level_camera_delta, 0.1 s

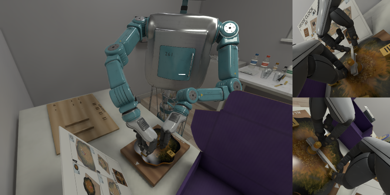R 17 424 344, -3 100 -5, 80 0 -60, 2, tips 16 35 123, 16 60 124, 7 44 70. L 90 432 377, -16 96 -24, 49 29 83, 0, tips 12 -48 123, 17 -55 126, 7 -45 63. Base. Camera 1288, 2 50 87, 100 -5 0

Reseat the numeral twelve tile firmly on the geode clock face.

R500501500500500500499t500500500i500498500m500500499 L501503500500500500500t503502500i500505498m500501503 B500500500
